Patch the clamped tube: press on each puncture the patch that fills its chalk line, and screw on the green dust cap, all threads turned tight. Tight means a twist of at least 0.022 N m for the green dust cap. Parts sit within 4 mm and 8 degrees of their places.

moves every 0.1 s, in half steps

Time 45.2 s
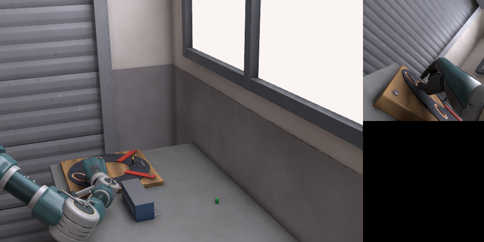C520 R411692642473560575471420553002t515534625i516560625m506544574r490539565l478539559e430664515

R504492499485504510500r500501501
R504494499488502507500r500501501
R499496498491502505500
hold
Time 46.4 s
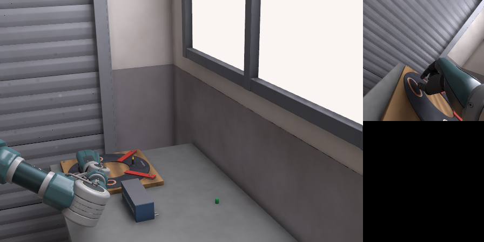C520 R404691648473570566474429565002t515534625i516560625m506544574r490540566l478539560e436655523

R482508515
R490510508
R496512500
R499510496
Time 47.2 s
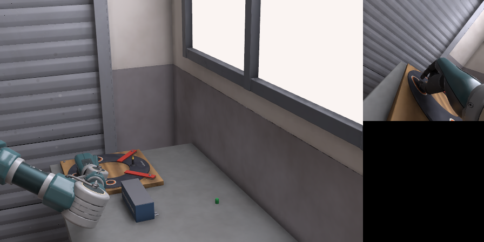C520 R402694649473571565473429566000t516540623i516560625m506544574r490540566l478539560e435657525

R497510503t499491502
Rt499489502
Rt498487503
Rt498486503
R499504503t498481504i499503500
R511490496t498473503i499509500
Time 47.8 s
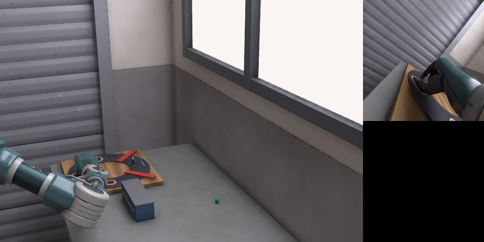C520 R402694649473571565473429566000t516539622i516560625m506544574r490540566l478539560e435657525

R524474489t498470503i499510500
R537456480500508500500t497471501
R541448474500516500500t497478500
R540446475500528500500t499493500i500501500
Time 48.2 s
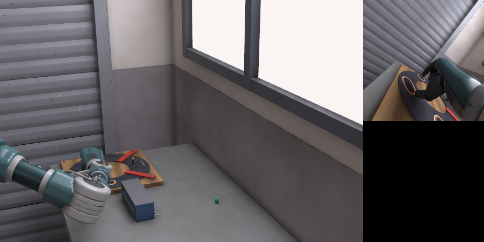C520 R410687646477571567477430567032t514509625i515570625m506544574r490540566l478539560e437651519

R535454479500536500500t501510500
R535464480500540500500t501515500
R540470481499540498500t501513500
R545476479499540498500
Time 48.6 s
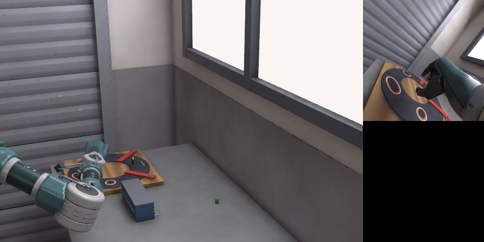C520 R419678641496571570496430571021t515521625i515570625m506544574r490540566l478539560e435651510

R548482480500540500500
R552490479500540500500
R554496480500540500500
R556500479497540499500e488516490
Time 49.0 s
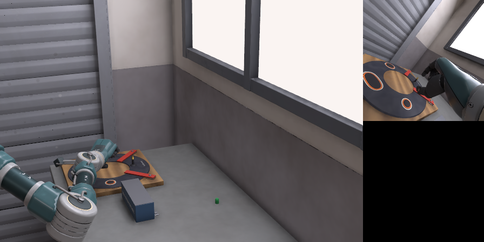C520 R431676637516571568517430569018t515523625i515570625m506544574r490540566l478539560e430656505

R557500481496540500500
R561498481494540502500
R561498481493538503500
R563498481491538503500
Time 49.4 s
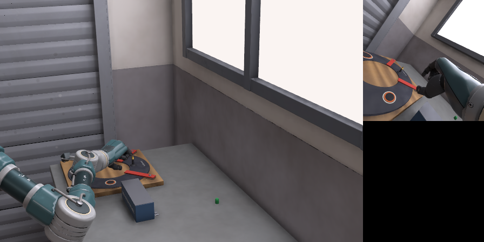C520 R445676632533574559536433564018t515523625i515570625m506544574r490540566l478539560e430657505

R565496480489538506500
R567498479488538509500
R569496479487538511500
R573496477487536511500e519478527
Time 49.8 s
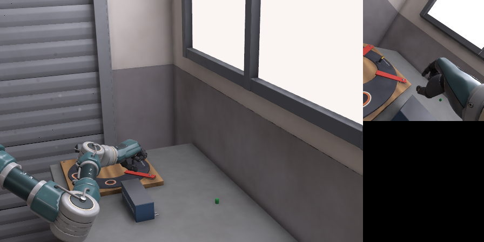C520 R460676627542580542557441557018t515523625i515570625m506544574r490540566l478539560e432656510

R575496478488534513500
R579496477487534516500
R585496475488534519500
R590494473487530522500
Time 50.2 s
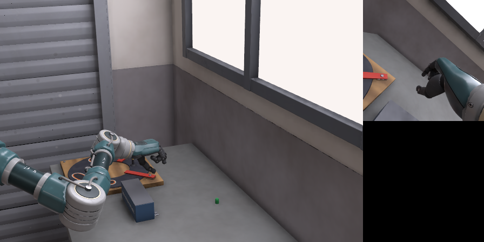C520 R477676622540588524576453545018t515523625i515570625m506544574r490540566l478539560e436651515

R596494471488528524500
R601496469486522526500e519462527
R603504468488516530500e519458527
R603518466488508532500e514470533
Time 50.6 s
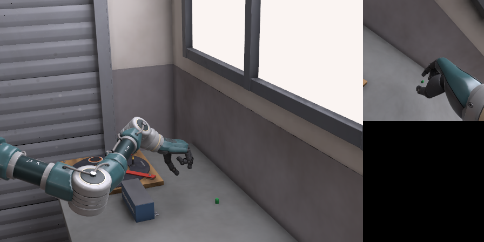C520 R498676615525596509590474536018t515523625i515570625m506544574r490540566l478539560e440644521

R595534469488502532500e512480545
R582544474489500528500
R567548479491500522500
R551544483495500515500
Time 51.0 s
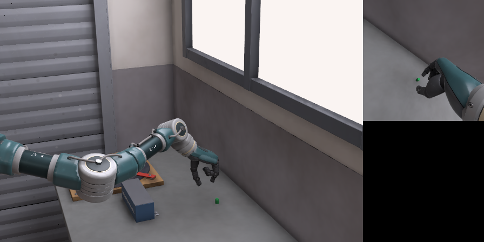C520 R516685609503600501593497536018t515523625i515570625m506544574r490540566l478539560e442641531

R539538485498500507500
R527528488
R518520491
R507510495499500498500
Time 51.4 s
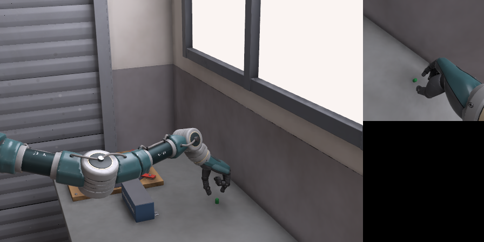C520 R523692606499600500593500536018t515523625i515570625m506544574r490540566l478539560e442642537

R500502500
hold
hold
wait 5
R494500502
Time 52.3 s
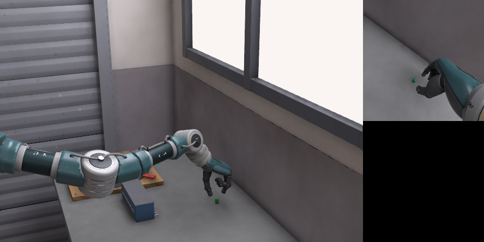C520 R523692606500600500593500536018t515523625i515570625m506544574r490540566l478539560e442642537

R495504504
R496508506
R496510506
R496508506
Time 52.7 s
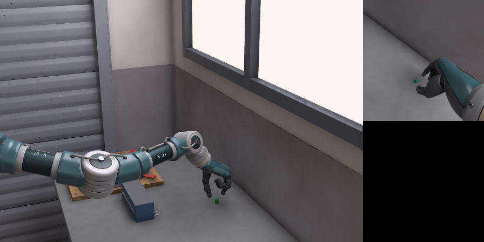C520 R523694607500600500593500536018t515523625i515570625m506544574r490540566l478539560e442642538

R498508505
R498508505
R496510506
R496508506
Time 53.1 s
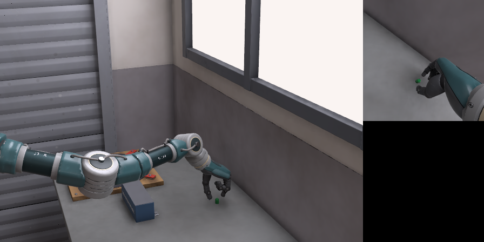C520 R523696608500600500593500536018t515523625i515570625m506544574r490540566l478539560e441643539

R496508506
R497508503
R497510503
R498508501
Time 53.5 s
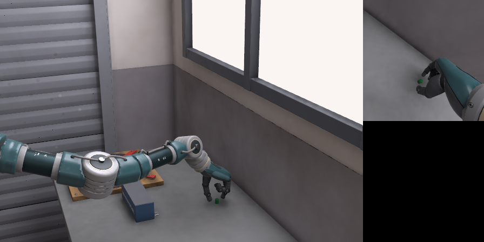C520 R523699609500600500593500536018t515523625i515570625m506544574r490540566l478539560e441644541

hold
R496504500
R496504500
R496506500
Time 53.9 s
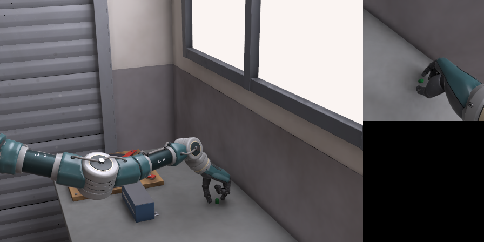C520 R523700609500600500593500536018t515523625i515570625m506544574r490540566l478539560e441645541

R498504501
R496504501
R496502501
R496502500
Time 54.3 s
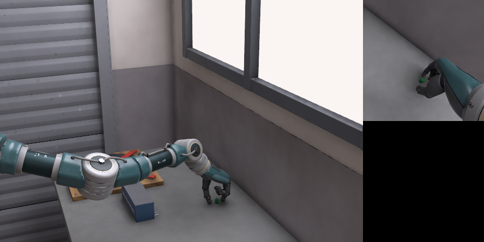C520 R523701609500600500593500536018t515523625i515570625m506544574r490540566l478539560e441645541

R497502499
R497504499
R496498501
R498498501t500500499
R498498501
